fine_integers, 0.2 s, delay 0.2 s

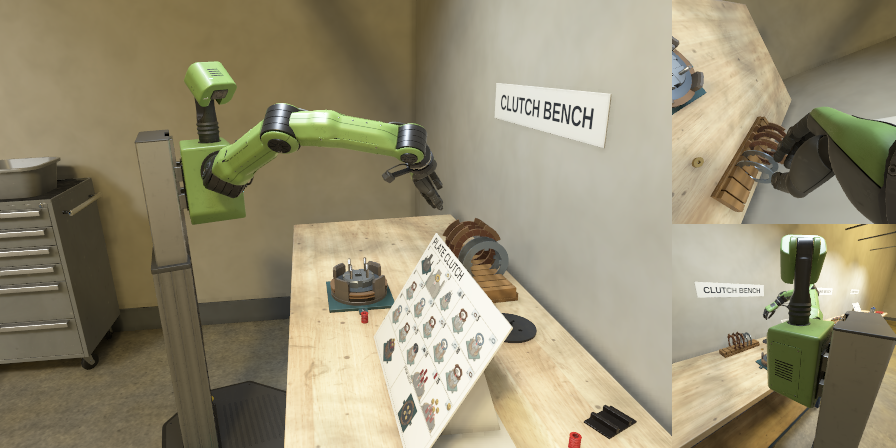R 554 -496 298, 51 -13 -85, 27 96 2, 13, tips 15 33 124, 24 60 125, 6 61 125, -10 40 66. Base. Camera -43 -1531 646, 29 90 -32, 95 -32 -5
55352,-49641,29820,3618,25698,-747,1276,1535,3270,12388,2413,6015,12509,591,6077,12549,-985,4004,6555,0,0,0

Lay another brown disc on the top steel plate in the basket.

55397,-49524,29812,3609,25706,-740,1278,1533,3280,12388,2414,6009,12510,588,6071,12551,-985,4003,6564,1,0,2227
